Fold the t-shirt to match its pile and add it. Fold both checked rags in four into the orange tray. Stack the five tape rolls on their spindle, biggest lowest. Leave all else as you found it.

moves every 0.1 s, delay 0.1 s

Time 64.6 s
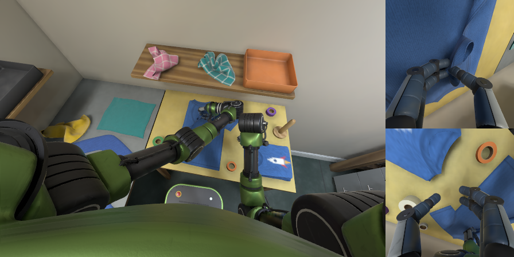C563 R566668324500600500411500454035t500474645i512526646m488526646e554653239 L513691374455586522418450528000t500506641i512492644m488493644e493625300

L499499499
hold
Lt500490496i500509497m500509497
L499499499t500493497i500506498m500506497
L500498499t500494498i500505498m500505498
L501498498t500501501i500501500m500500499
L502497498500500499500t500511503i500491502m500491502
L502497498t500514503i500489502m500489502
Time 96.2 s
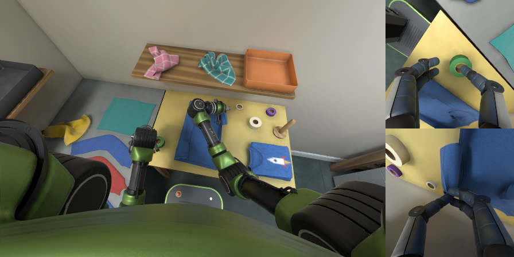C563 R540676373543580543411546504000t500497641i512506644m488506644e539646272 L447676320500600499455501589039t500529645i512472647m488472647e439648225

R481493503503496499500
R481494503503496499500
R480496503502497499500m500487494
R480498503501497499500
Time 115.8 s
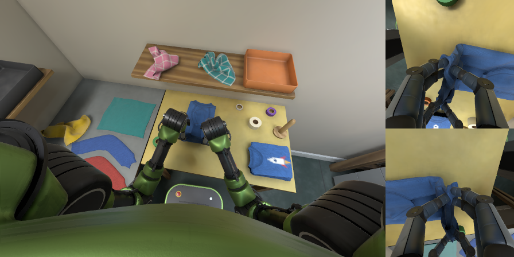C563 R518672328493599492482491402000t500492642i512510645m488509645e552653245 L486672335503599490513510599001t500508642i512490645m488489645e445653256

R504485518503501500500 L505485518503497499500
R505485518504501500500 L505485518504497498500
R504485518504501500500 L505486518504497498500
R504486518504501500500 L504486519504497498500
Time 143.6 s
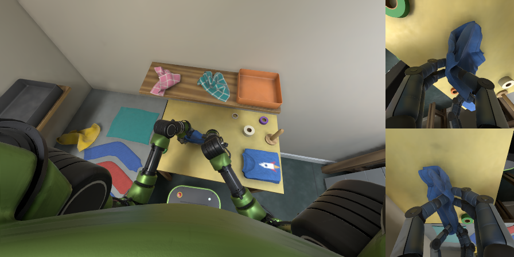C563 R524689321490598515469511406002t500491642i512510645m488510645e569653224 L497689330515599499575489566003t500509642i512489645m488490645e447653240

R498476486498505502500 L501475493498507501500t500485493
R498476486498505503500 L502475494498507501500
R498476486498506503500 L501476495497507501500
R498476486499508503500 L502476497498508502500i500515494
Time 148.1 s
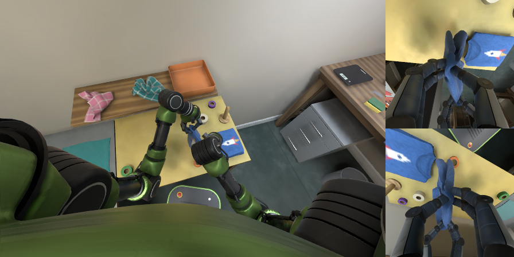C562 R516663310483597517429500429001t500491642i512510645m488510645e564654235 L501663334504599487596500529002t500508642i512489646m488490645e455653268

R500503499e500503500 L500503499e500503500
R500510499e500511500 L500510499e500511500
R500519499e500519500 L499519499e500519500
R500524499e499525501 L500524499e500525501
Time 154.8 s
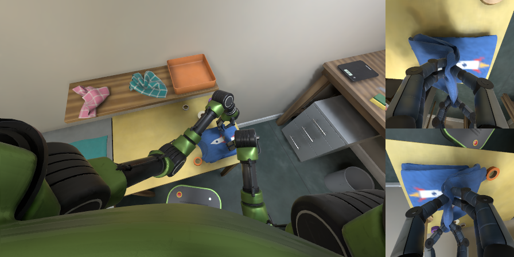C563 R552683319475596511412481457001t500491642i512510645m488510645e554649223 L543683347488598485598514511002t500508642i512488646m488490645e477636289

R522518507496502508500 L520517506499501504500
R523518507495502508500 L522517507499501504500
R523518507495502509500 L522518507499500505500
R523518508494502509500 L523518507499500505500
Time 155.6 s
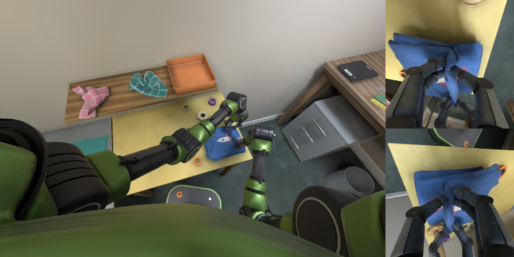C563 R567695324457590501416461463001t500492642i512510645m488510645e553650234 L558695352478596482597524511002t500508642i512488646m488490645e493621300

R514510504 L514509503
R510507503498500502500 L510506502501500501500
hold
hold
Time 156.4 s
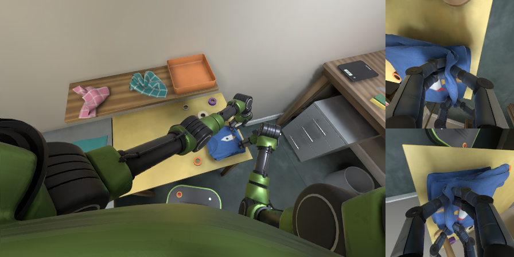C563 R571698326454589499417457465001t500492642i512510645m488510645e554650239 L562698353476596483596526510002t500508642i512488646m488490645e500612304

hold
hold
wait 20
R502499500 L500499500500500498500
R504499501 L501498500501500497500
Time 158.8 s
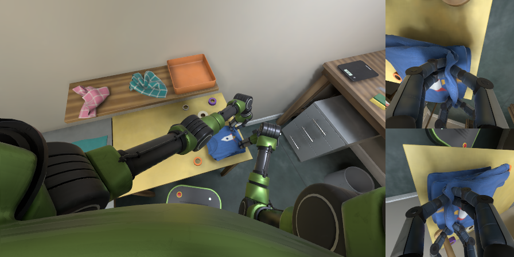C563 R571698326454589499417457465001t500492642i512510645m488510645e554650239 L563698353476596483596526510002t500508642i512488646m488490645e500612304

R505498501 L502497500501500495500
R506497501 L502497500501500495500
R506497501 L502497500501500495500
R505497502 L502497500501500495500
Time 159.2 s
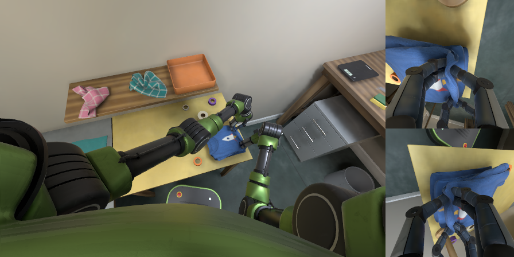C563 R573697326454589499417457465001t500492642i512510645m488510645e555650240 L564697353481597484597521510002t500508642i512488646m488490645e497615303

R503498501
hold
hold
hold
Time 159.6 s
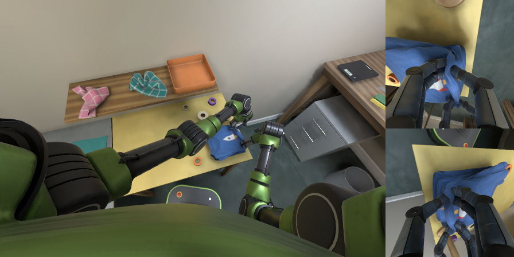C563 R574697327454589499417457465001t500492642i512510645m488510645e555650241 L564697353483597485598518511002t500508642i512488646m488490645e496617302

hold
L499499499
hold
L498498499
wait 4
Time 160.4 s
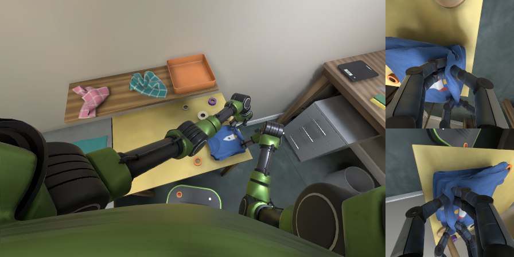C563 R574697327454589499417457465001t500492642i512510645m488510645e555650241 L564696353484597485598518511002t500508642i512488646m488490645e495618301

R501499500t500513494i500487495m500488495 L500499499500500499500t500486494i500515494m500512495
R502499500501501498500t500504498i500495498m500496498 L501499499501500498500t500496498i500507497m500505498
R503500501t500494503i500504501m500504501 L503499499501500497500t500506502i500498500m500496501
R503500501501500497500t500490503i500508501m500508501 L503499499501500497500t500510503i500494500m500493501
R503500501501500497500t500487503i500511501m500511501 L504498499501500497500t500514503i500491501m500489501
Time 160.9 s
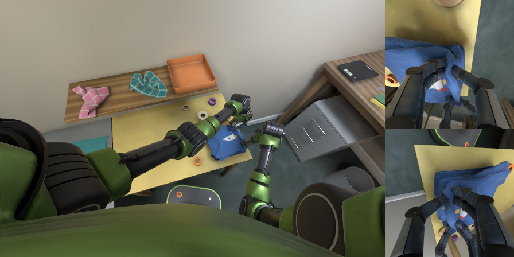C563 R575697327456590500416459465009t500487644i512513646m488513646e555650240 L565696353486598486598516511009t500513644i512486646m488487646e495618301

R503499501501500497500t500490502i500508501m500507501 L503498500501500497500i500492501m500492501
R503499501501500497500t500492501i500507501m500507501 L503498500501500497500t500508501i500492501m500493501
R502499501501500497500t500496500i500504500 L503498500501500497500t500503500i500496500m500496500
R502500501t500496500i500504500m500505500 L503498499501500497500t500504500i500495500m500495500
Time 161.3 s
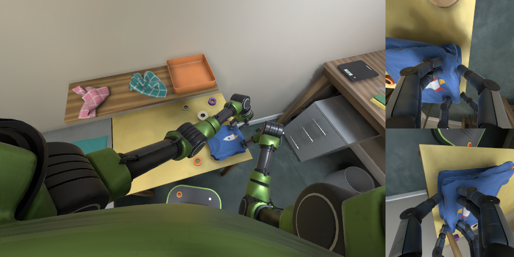C563 R576697328459591501415462464029t500476646i512522647m488522647e555650240 L566696354489598487599513511028t500524646i512478647m488478647e494619300

R503500500501500497500 L503498499501500497500
R503500500t500496500i500505500m500505500 L503499499501500497500t500505500i500495500m500495500
R503500500501501497500 L503499499501500497500t500503500
R503499501501501497500t500495500i500506500m500506500 L503499499501500497500t500505500i500495500m500495500
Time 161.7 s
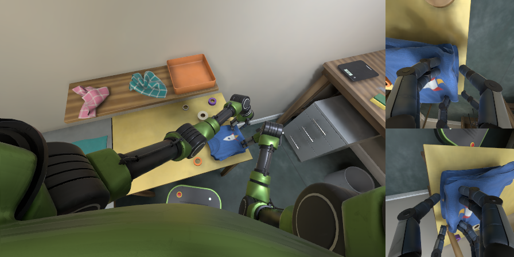C563 R578697328461592501414464464037t500472646i512527647m488526647e555650240 L568696354492599488599509511037t500528646i512473647m488474647e494620300

R502499501t500497500i500503500m500503500 L502498500501500497500t500503500
R501497501501500498500t500497500i500503500m500503500 L501497499501500497500t500503500i500497500m500497500
R500496500t500497500i500502500m500503500 L499495499t500502500i500497500m500497500
R498493499i500502500 L498492498i500498500
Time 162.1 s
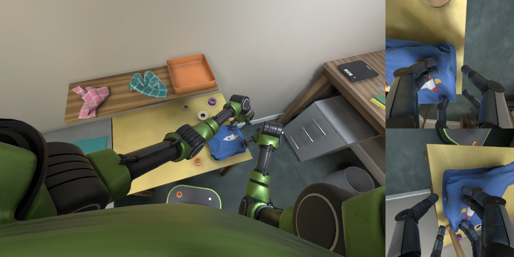C563 R579697329463593503413466464044t500469646i512530647m488530647e554650240 L569695354495599489599506511045t500532646i512470647m488470647e493621299

R497490498t500497500i500503500m500503500 L496489498t500503500i500497500m500497500
R495486498 L495486498i500498500
R495484498t500498500i500503500m500502500 L494484498t500503500i500498500m500498500
R494484498 L495484498m500498500
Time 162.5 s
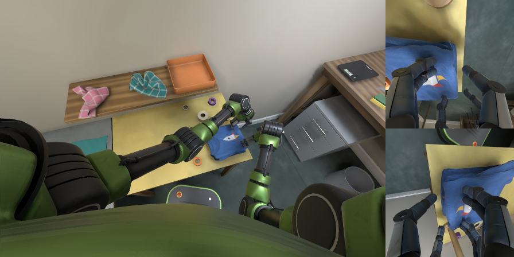C563 R578693328463593503413467464049t500466646i512533647m488533647e554650240 L568692353495599489599506511050t500534646i512467647m488467647e491623298

R495485498m500502500 L495485498i500498500
R496488498t500499500 L496489498
R497491498 L496491498i500499500
L498494499
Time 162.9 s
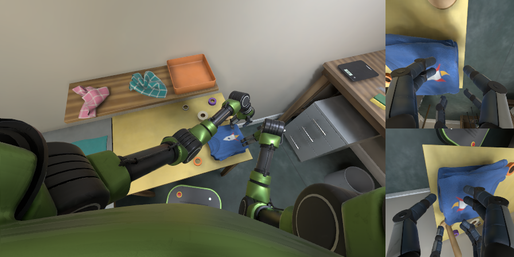C563 R577689328464593503413467464052t500465646i512534647m488534647e554650240 L567688353495599489599506511052t500535646i512466647m488466647e490625297

R498497499
hold
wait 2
R498499497500499499500 L495499500501500500500
R496499494500499498500t500501500i500499500m500499500 L491499501503500500500t500499500i500501500m500501500
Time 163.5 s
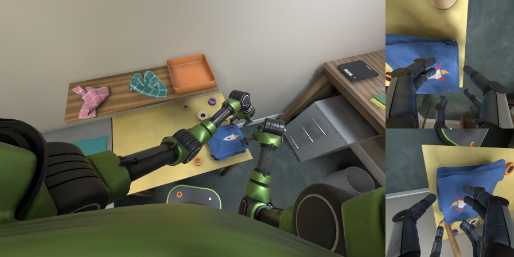C563 R576689328463593503413467464052t500465646i512534647m488534647e554650240 L566687353495599489599506511052t500535646i512466647m488466647e490625297

R492498489501498496500t500505499i500497499m500497499 L484499503505500501500t500495499i500503499m500503499
R488498485501497494500t500503500i500497500m500497500 L479499505506501501500t500497500i500503500m500503500
R484498480501496492500t500506498i500495499m500495499 L472500507508501501500t500494499i500505500m500505500
R481498477501495490500t500502500i500497500m500497500 L468500508510502501500t500498500i500503500m500502500
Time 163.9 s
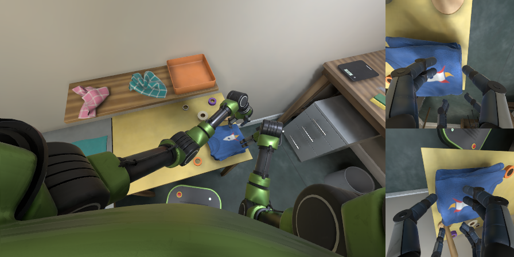C563 R574689324468595502412471462046t500468645i512532646m488532646e553650234 L562687355494600494599506511046t500532645i512468646m488468646e485629294

R479499474501495489500t500504500 L465501509512502502500t500496500i500503500m500503500
R477499473501495488500t500509498i500494499m500494499 L464501511513502502500t500491498i500507499m500507499
R475500472501495488500t500501500i500499500m500499500 L464502512512501502500t500498500i500502500m500502500
R473500473501495489500t500506498i500494499m500494499 L465503512512501502500t500493498i500506499m500506499
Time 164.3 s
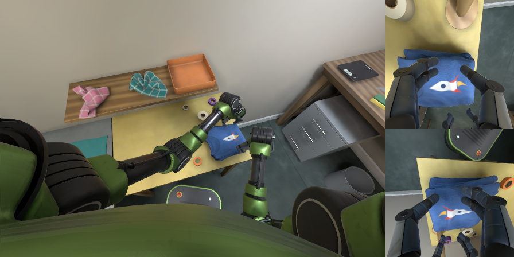C563 R568688317480598502412482457036t500475644i512527646m488528646e552649223 L551687358493600507599506510035t500525645i512473646m488473646e478636289

R473501473500495490500t500497502i500499501m500499501 L466504512510500501500t500503501i500500501m500500501
R472503473500495492500t500502500i500498500m500498500 L467506512509500501500t500502501i500499501m500499501
R472505473499496492500t500498502i500500501m500499501 L469507512509500501500t500499501i500501500m500501500
R472508475499496492500t500503500i500498500m500498500 L471510512509500501500t500499501i500502500m500502500
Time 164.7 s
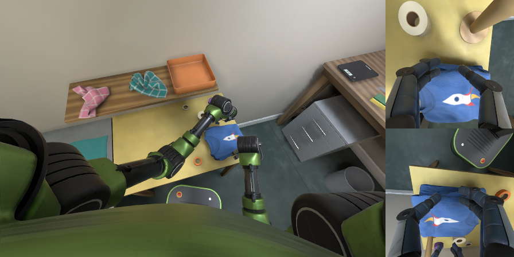C563 R560689308491600501413493452033t500475645i512525646m488525646e556647213 L541689363492598518599506510035t500526645i512474647m488474647e471640285

R477514480499496493500t500500501 L477517511508500501500t500497499i500504499m500504499
R483522486499497494500t500505499i500496500m500497500 L483524509507500501500t500501500i500500501m500499500
R490529492499498496500t500499500i500499500m500499500 L490530506505500501500t500501500i500501500m500500501
R495533497t500499500 L494532504i500499500m500499500
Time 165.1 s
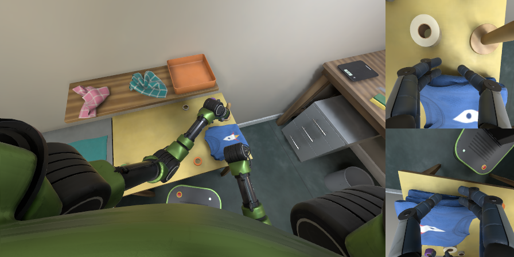C563 R553694303499600500414499449029t500477645i512523646m488523646e562646211 L534695367491596526599507511031t500524645i512476647m488476646e468642282

R497533499i500501500m500501500 L497530501
R498529500 L499526500
R499523500 L499520499
R499516500 L500515499
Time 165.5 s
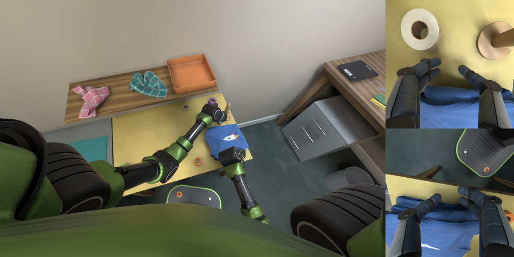C563 R552705302500600499415500448031t500475645i512523646m488524646e562646211 L533705368490596528599507511032t500525645i512476646m488476646e468642282

R499509500
R499504500
hold
hold
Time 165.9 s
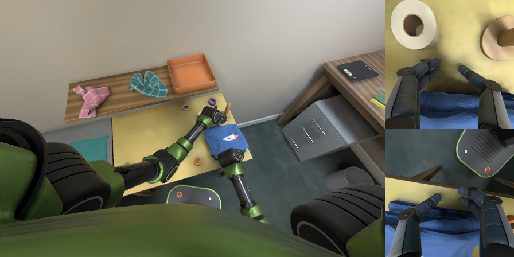C563 R552708302500600500415500448031t500475645i512523646m488524646e562646211 L533707368490596528599507511032t500525645i512476646m488476646e468642283

hold
R500500500
R501500500 L501499500
R502499501 L503500500
R503499502 L506499499
R504498504 L507499498500501500500
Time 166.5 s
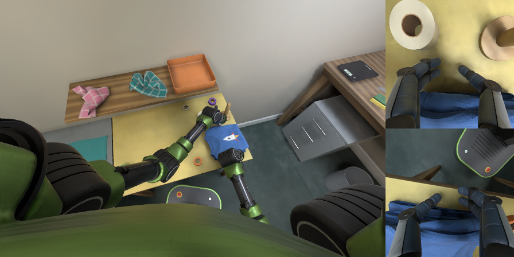C563 R553708303500600500415500448031t500475645i512523646m488524646e562646211 L534708368490596528599507511032t500525645i512476646m488476646e469642283

R504498505501499499500 L508499496
R502496506 L506497495
R499495505 L504496493
R497493505 L502493492
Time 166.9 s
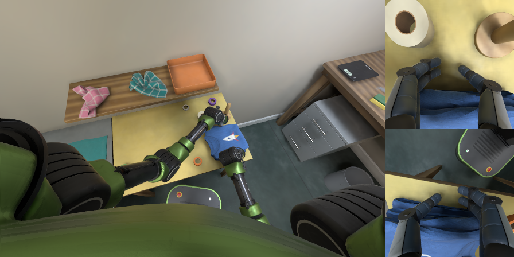C563 R554707305500600500415501447031t500475645i512523646m488524646e561646212 L536707367490596528599507510032t500525645i512476646m488476646e469641283

R497492504 L501492492500500499500
R497491504 L501491492
R497490504 L501491492
R496490504 L500491492
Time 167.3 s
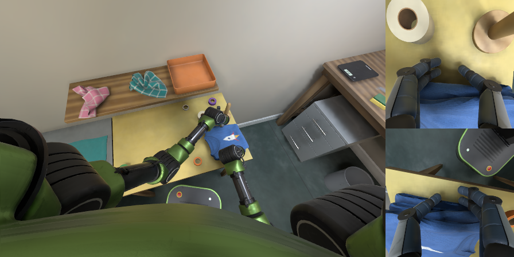C563 R553705306501600501415501447031t500475645i512523646m488524646e561647214 L536705364491596528599506510032t500525645i512476646m488476646e469642281

R496491504 L500491493
R495491504 L500491493
R495491504 L499492492
R495491504 L498492492
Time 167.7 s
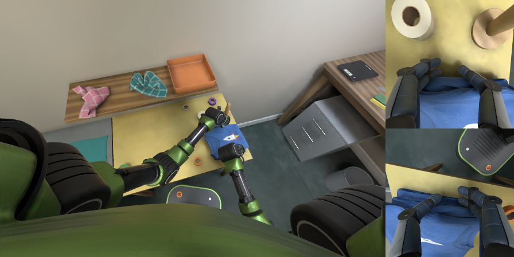C563 R552702308501600501415501447031t500475645i512523646m488524646e560647216 L537702362491596528599506510032t500525645i512476646m488476646e468643279

R495491503 L498492492
R495492503 L498492492
R495493503 L498493493
R495494502 L498494495
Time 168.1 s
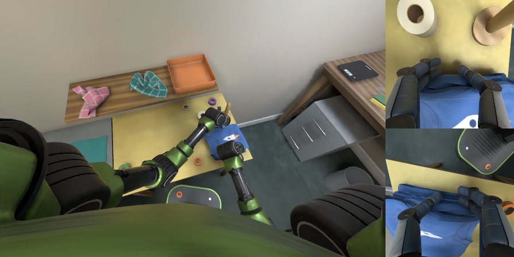C563 R550699309501600501415501447031t500475645i512523646m488524646e560648217 L536700360491596528599506510032t500525645i512476646m488476646e467644278

L499496496
hold
hold
hold
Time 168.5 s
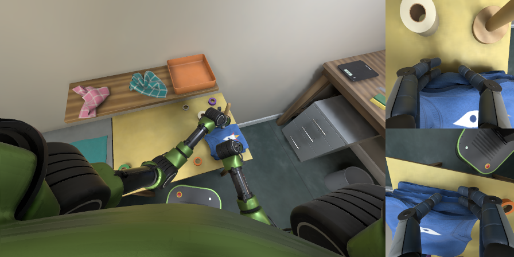C563 R550698310501600500415501447031t500475645i512523646m488524646e560648218 L536699359491596528599506510032t500525645i512476646m488476646e466644277

L499499499
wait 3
R500499498 L499499500
R500498497 L498499502
R501498495 L498498504
R501498493 L497498506
R502498490500501501500 L497497508
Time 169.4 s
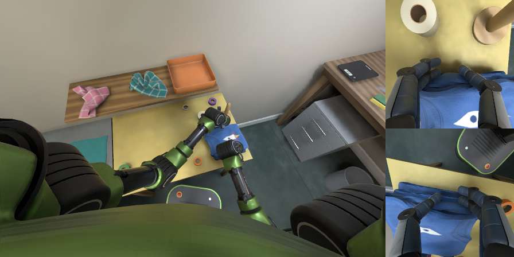C563 R550698309501600500415501447031t500475645i512523646m488524646e561647217 L536699360491596528599506510032t500525645i512476646m488476646e466644278

R503497488 L496497510
R503497487 L495496512
R503497487 L495497512
R503497488 L496497511
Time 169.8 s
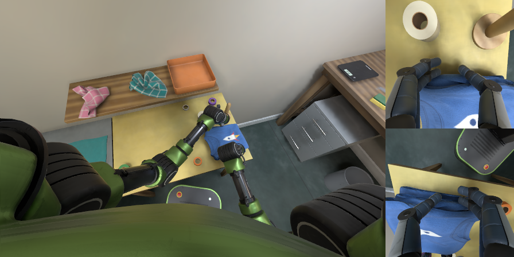C563 R551697305500600500415500448031t500475645i512523646m488524646e562646213 L535698363491596528599506510032t500525645i512476646m488476646e467643280

R503498489 L496497509
R502498491 L497497507501500500500
R501498494
L498499502
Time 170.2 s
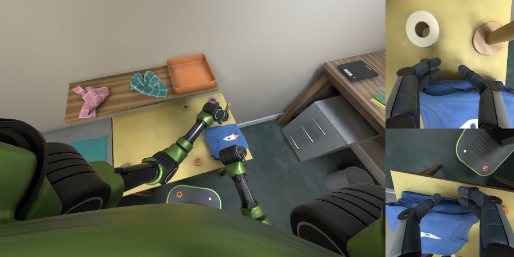C563 R552697302500600500415500448031t500475645i512523646m488524646e563646210 L534697366491596528599506510032t500525645i512476646m488476646e467642281

L499499501
hold
hold
hold
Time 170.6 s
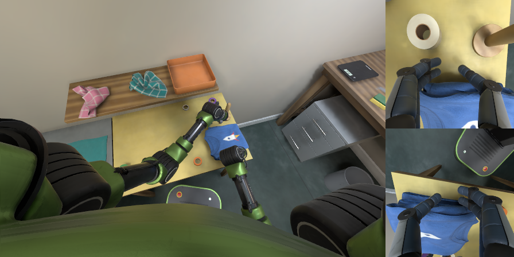C563 R552697302500600500415500448031t500475645i512523646m488524646e563645210 L533697367491595528599506510032t500525645i512476646m488476646e467642282

R500502499 L500501499499500500500
R500504499502500501500 L500503499
R501508500504500501500 L500507499497500499500
R501512501505500502500 L501510498496500499500
R502516502507500502500 L502514498495500498500
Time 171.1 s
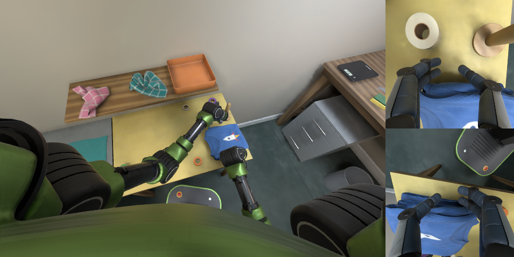C563 R552698302499600503415500448031t500475645i512523646m488524646e563645208 L534699367491596526599506510032t500525645i512476646m488476646e468642283

R502518503508500503500 L502517498494500498500
R502519502509500502500 L502516498494499498500
R502517502508500502500 L502514499494499498500
R501513501507500502500 L502511499
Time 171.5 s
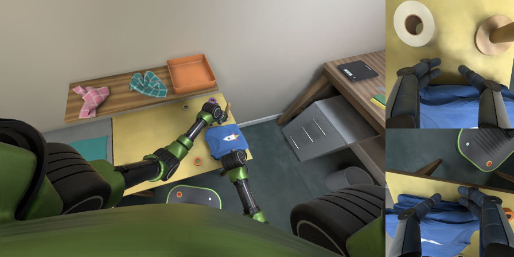C563 R553705303496599512415503448031t500475645i512523646m488524646e563644205 L535704366493598519599505510032t500525645i512476646m488476646e469641285

R501509501 L501508499497500499500
R500505501503500501500 L501505498498500499500
R499502501502500501500 L500501497498500499500
R499500501502500501500 L501500495498500499500
